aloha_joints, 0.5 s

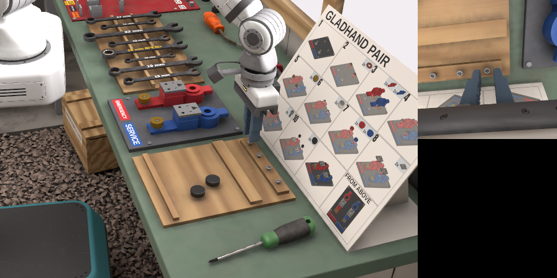R joints 41 46 81 0 53 -50, 537 -416 48, 1 0 -100, -14 99 0, 18. Torso joints 500. Base. Camera 193 -1447 775, 20 80 -57, 98 -20 5
[0.719, 0.798, 1.415, 0.006, 0.924, -0.865, 0.16, 0.500, 0.000, 0.000, 0.000]

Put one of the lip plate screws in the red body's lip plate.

[0.720, 0.801, 1.423, 0.006, 0.910, -0.866, 0.16, 0.500, 0.000, 0.000, 0.000]
